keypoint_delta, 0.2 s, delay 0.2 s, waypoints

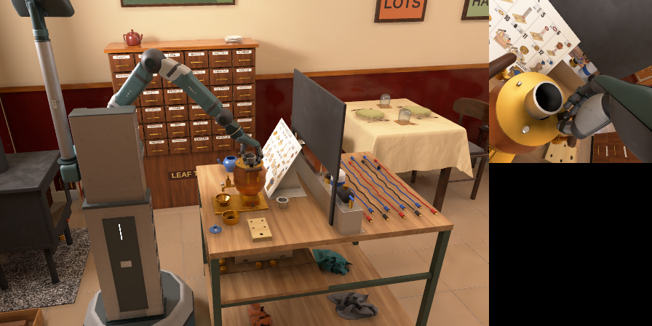R 23 735 1548, 0 99 -11, 100 0 5, 23, tips 15 27 124, 21 66 125, 4 66 125. Base. Camera 974, 0 43 90, 100 1 0

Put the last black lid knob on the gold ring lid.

R494472500490500501507500502t500496500i500505500m500505500 B500500500
